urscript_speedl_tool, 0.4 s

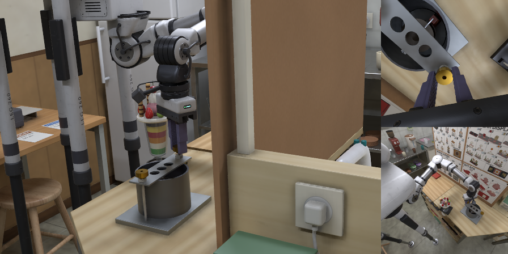R -52 417 1212, 0 100 0, -49 0 87, 26. Base. Camera 551, -2 29 96, 100 6 0

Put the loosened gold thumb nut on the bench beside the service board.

speedl(in_tool([-0.002, 0.002, -0.048, 0.00, 0.00, 0.00]), a=5)
rq_move(255)
set_base([0.000, 0.000, 0.000])
